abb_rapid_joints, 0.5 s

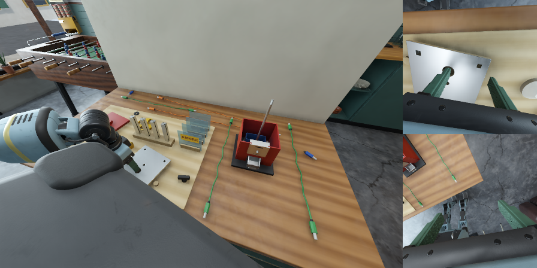R joints 147 54 -86 107 -57 115 -120, 378 -281 405, -1 1 -100, 0 -100 -1, 110. L joints 129 108 -124 136 -109 78 30, 274 446 44, 10 0 -99, 2 100 0, 76. Torso joints 453. Base. Head 32 45. Camera 155 43 520, 60 37 -71, 53 -85 0
T_ROB_R: MoveAbsJ [147.3,54.5,-86.0,106.6,-57.2,114.6,-119.8], vmax, fine, tool0;
T_ROB_R: g_MoveTo 110.0;
T_ROB_L: MoveAbsJ [129.4,108.3,-124.3,136.0,-109.0,77.6,30.0], vmax, fine, tool0;
T_ROB_L: g_MoveTo 76.3;
Set_torso [452.9];
Set_base [0.0,0.0,0.0];
Set_head [32.1,45.2];

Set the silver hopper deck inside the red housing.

T_ROB_R: MoveAbsJ [147.5,54.4,-85.9,106.5,-57.1,114.7,-119.8], vmax, fine, tool0;
T_ROB_L: MoveAbsJ [124.9,107.0,-123.0,135.4,-110.1,74.2,30.9], vmax, fine, tool0;
Set_base [0.1,0.0,0.0];
